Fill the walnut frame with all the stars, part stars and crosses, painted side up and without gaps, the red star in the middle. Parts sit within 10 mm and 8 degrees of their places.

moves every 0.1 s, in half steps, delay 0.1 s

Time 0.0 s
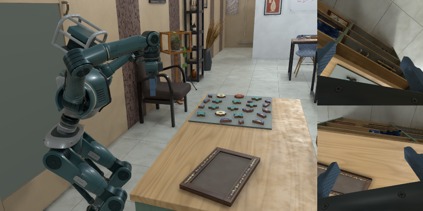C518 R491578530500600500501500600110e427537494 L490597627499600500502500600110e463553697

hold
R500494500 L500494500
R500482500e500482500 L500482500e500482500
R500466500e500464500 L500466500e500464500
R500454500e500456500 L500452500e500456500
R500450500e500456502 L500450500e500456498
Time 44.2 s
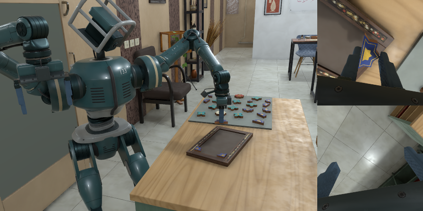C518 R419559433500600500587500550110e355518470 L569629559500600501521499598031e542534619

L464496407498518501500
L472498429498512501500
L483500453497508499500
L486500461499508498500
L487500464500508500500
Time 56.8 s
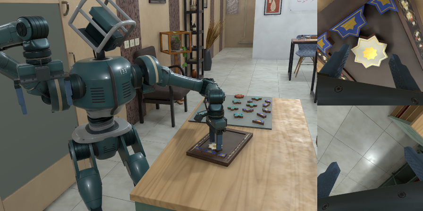C518 R419559433500600501587500550110e355518470 L554637515500600500483500599068e559593589

L508478580500490500500
L510482597500486500500
L507484602500486500500
L507486600500486500500
L508490604500486500500e435340560
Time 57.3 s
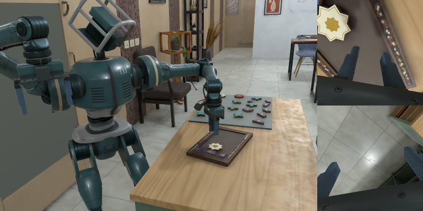C518 R419559433500600501587500550110e355518470 L556631537500600500474500596033e556566611

L511490607501486502500
L511492607501484502500
L511492607500484500500
L510494607500484500500
L510494607500484500500
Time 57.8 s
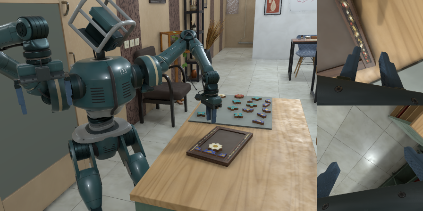C518 R419559433500600501587500550110e355518470 L558629563500600500461500592032e536532625

L511496607503484501500
L511496607503486501500
L509498607502486499500
L509498607502484499500
L509498607500484500500
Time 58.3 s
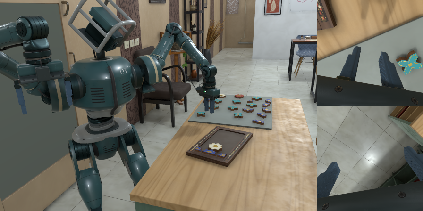C518 R419559433500600501587500550110e355518470 L561628592500600500448500585032e517524633

L509498607500484500500
L509498607503484501500
L511500605503484501500
L511502605500484500500
L509502607500484500500
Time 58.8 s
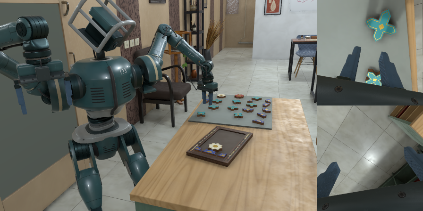C518 R419559433500600501587500550110e355518470 L564627625500600500434500575032e506527639

L510504607502484499500
L511506605502484499500
L510508603503484501500
L507508595501486502500
L507510583500486500500
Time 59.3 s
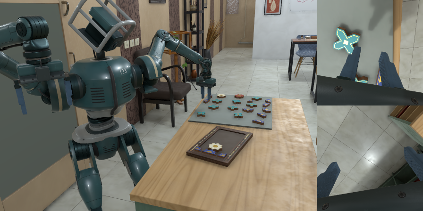C518 R419559433500600501587500550110e355518470 L567628651500600499425500566032e503534645

L506514568502488499500
L505516547502492499500
L505516530
L504510516
L501504504
